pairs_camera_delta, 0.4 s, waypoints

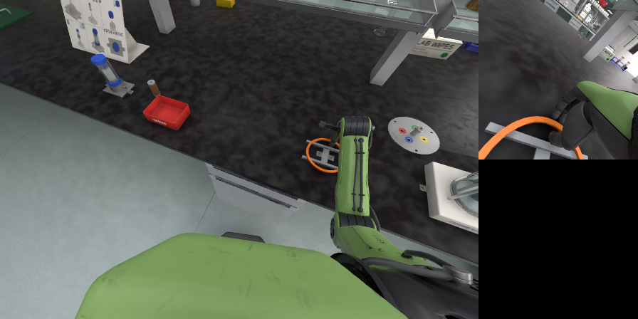R 382 -75 729, 2 50 86, 56 -72 41, 22, tips 14 28 124, 23 65 125, 6 66 125, -10 40 66. Base. Camera 1424, 0 -49 -87

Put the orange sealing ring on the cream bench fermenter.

position x=+3 y=+0 z=-5 rotation rx=+0.0 ry=+0.5 rz=+0.8 grip=+1 thumb thumb_x=+2 thumb_y=-1 thumb_z=+0 index index_x=+0 index_y=+0 index_z=+0 middle middle_x=+0 middle_y=+0 middle_z=+0 ring ring_x=+0 ring_y=+0 ring_z=+0 | base forward=+0 left=+0 turn_left=+0.0
